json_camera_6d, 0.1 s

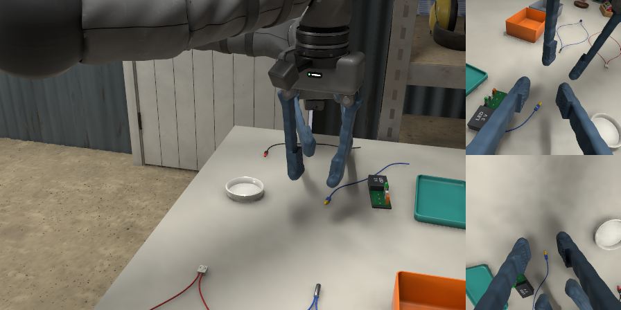R 112 21 690, 2 91 42, -90 -17 41, 37. L 141 -18 761, 2 76 -65, -100 2 -1, 37. Camera 398, -1 -90 -43
{"right": {"position": [0.112, 0.021, 0.690], "rotation": [-0.438, 0.390, -0.810, -0.899, -0.167, 0.405], "gripper": 0.037}, "left": {"position": [0.141, -0.018, 0.761], "rotation": [-0.002, -0.654, -0.757, -1.000, 0.017, -0.011], "gripper": 0.037}}

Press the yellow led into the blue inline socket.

{"done": true}
